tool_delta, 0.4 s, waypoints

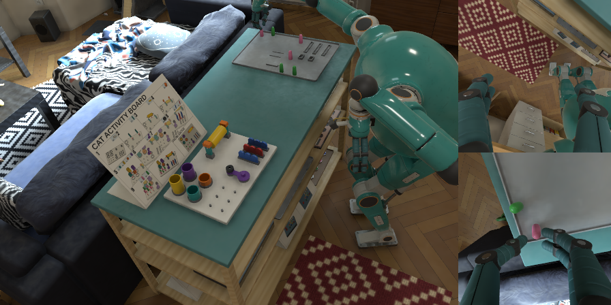R 13 1057 1883, 0 100 0, -65 0 -76, 22, tips 0 -20 145, 12 19 147, -12 19 147. L 250 916 830, 0 100 0, 4 0 100, 126, tips 0 75 145, 12 -74 147, -12 -74 147. Base. Camera 1923, -11 72 69, 99 14 0

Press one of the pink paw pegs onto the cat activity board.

R500501518500500501501t500500500i500500500m500501500 L500500500 B500500500
